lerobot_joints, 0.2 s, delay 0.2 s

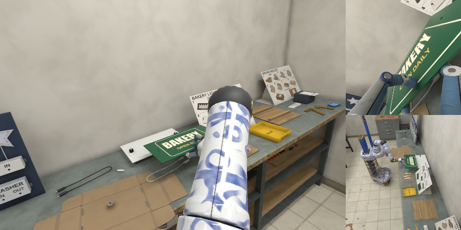R joints 51 58 1 96 126 71 22, 613 -376 157, 100 -2 -5, -5 2 -100, 79, tips 0 21 119, 48 36 146, -48 38 145. Torso joints 585. Base. Camera -36 60 594, 82 -44 -36, -51 -86 -10
{"j1.pos": 51.4, "j2.pos": 57.7, "j3.pos": 0.6, "j4.pos": 96.0, "j5.pos": 125.6, "j6.pos": 70.6, "j7.pos": 21.8, "grip.pos": 56, "thumb_x.pos": 0.0, "thumb_y.pos": 21.3, "thumb_z.pos": 118.9, "index_x.pos": 48.0, "index_y.pos": 36.2, "index_z.pos": 146.5, "middle_x.pos": -47.9, "middle_y.pos": 38.4, "middle_z.pos": 145.3, "t1.pos": 584.7, "forward.pos": 0.0, "left.pos": 0.0, "turn_left.pos": 0.0}

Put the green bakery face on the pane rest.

{"j1.pos": 59.8, "j2.pos": 60.7, "j3.pos": -3.8, "j4.pos": 94.2, "j5.pos": 116.5, "j6.pos": 77.4, "j7.pos": 25.0, "grip.pos": 45, "thumb_x.pos": 0.0, "thumb_y.pos": 36.3, "thumb_z.pos": 82.1, "index_x.pos": 41.8, "index_y.pos": 4.1, "index_z.pos": 145.4, "middle_x.pos": -46.3, "middle_y.pos": 16.6, "middle_z.pos": 146.1, "t1.pos": 584.7, "forward.pos": 0.0, "left.pos": 0.1, "turn_left.pos": 0.0}
